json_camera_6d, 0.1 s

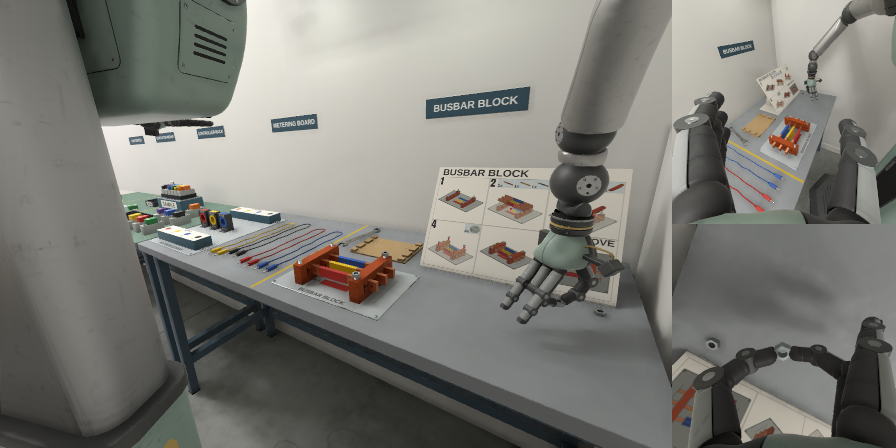R 417 152 567, 8 95 30, -99 12 -11, 12, tips 0 -17 128, 23 90 140, 0 13 130, -23 89 140. L -367 -269 762, 99 12 -9, -14 43 -89, 126, tips 0 76 145, 23 -74 147, 0 -74 147, -23 -74 147. Base. Camera 387, -7 -95 -29
{"right": {"position": [0.417, 0.152, 0.567], "rotation": [0.140, 0.288, -0.947, -0.987, 0.116, -0.111], "gripper": 0.012, "thumb": [0.000, -0.017, 0.128], "index": [0.023, 0.090, 0.140], "middle": [0.000, 0.013, 0.130], "ring": [-0.023, 0.089, 0.140]}, "left": {"position": [-0.367, -0.269, 0.762], "rotation": [0.065, -0.897, -0.437, -0.136, 0.426, -0.894], "gripper": 0.126, "thumb": [0.000, 0.076, 0.145], "index": [0.023, -0.074, 0.147], "middle": [0.000, -0.074, 0.147], "ring": [-0.023, -0.074, 0.147]}, "base": [0.000, 0.000, 0.000]}

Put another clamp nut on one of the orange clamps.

{"right": {"position": [0.360, 0.132, 0.590], "rotation": [0.309, 0.264, -0.913, -0.948, 0.162, -0.274], "gripper": 0.000, "thumb": [0.000, -0.012, 0.125], "index": [0.023, 0.089, 0.140], "middle": [0.000, 0.005, 0.126], "ring": [-0.023, 0.089, 0.140]}, "left": {"position": [-0.367, -0.268, 0.762], "rotation": [0.065, -0.897, -0.437, -0.136, 0.426, -0.895], "gripper": 0.126, "thumb": [0.000, 0.076, 0.145], "index": [0.023, -0.074, 0.147], "middle": [0.000, -0.074, 0.147], "ring": [-0.023, -0.074, 0.147]}, "base": [0.000, 0.000, 0.000]}
